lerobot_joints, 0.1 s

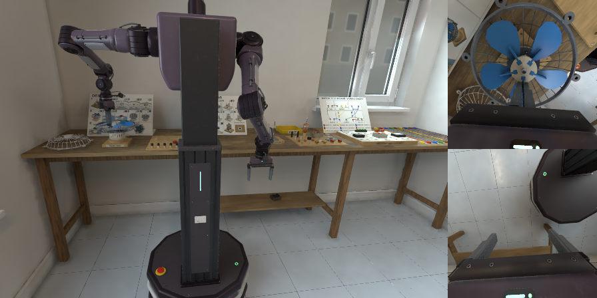R joints -45 -8 28 99 -25 -54 -5, 118 -336 642, 0 0 -100, 0 100 0, 110. L joints 98 76 -123 87 -66 4 -133, 423 494 892, 0 0 -100, -81 -59 0, 2. Torso joints 789. Base. Camera -987 46 1184, 94 -15 -31, -15 -99 3
{"right_j1.pos": -44.6, "right_j2.pos": -7.6, "right_j3.pos": 28.2, "right_j4.pos": 99.4, "right_j5.pos": -24.8, "right_j6.pos": -53.6, "right_j7.pos": -5.2, "right_grip.pos": 100, "left_j1.pos": 98.3, "left_j2.pos": 75.8, "left_j3.pos": -122.5, "left_j4.pos": 86.6, "left_j5.pos": -65.7, "left_j6.pos": 3.5, "left_j7.pos": -132.8, "left_grip.pos": 2, "t1.pos": 789.3, "forward.pos": 0.0, "left.pos": 0.0, "turn_left.pos": 0.0}

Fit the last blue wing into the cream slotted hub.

{"right_j1.pos": -44.6, "right_j2.pos": -7.6, "right_j3.pos": 28.2, "right_j4.pos": 99.4, "right_j5.pos": -24.8, "right_j6.pos": -53.6, "right_j7.pos": -5.2, "right_grip.pos": 100, "left_j1.pos": 98.3, "left_j2.pos": 75.8, "left_j3.pos": -122.5, "left_j4.pos": 86.6, "left_j5.pos": -65.7, "left_j6.pos": 3.6, "left_j7.pos": -132.8, "left_grip.pos": 16, "t1.pos": 789.3, "forward.pos": 0.0, "left.pos": 0.0, "turn_left.pos": 0.0}
